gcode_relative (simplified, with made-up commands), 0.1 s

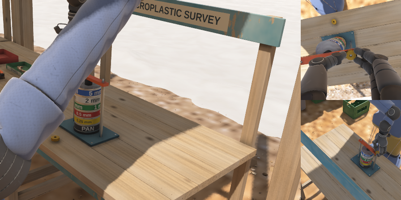R 669 233 258, 0 0 -100, 31 95 0, 19, tips 0 -24 175, 15 17 178, -15 19 177. Base. Camera -197 -837 652, 74 57 -36, 64 -76 9

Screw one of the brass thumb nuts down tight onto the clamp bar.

G91 G1 X0.0 Y0.0 Z0.0 A0.2 B0.1 C-7.5 S4.2
